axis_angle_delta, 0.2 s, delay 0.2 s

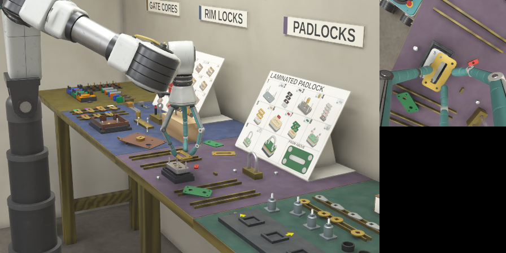R 443 -160 79, 1 0 -100, 99 11 1, 39, tips 0 -29 200, 20 15 198, -19 15 198. Base. Camera -130 -1791 628, 33 91 -26, 94 -34 -1

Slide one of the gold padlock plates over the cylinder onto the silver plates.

position: -0.6 -0.2 -0.1; rotation: -0.23 0.95 0.20 1.5; gripper: 2.4; thumb: 0.0 0.7 -0.1; index: -0.2 -0.5 -0.1; middle: 0.2 -0.5 -0.1
base: 0.0 0.0 0.0
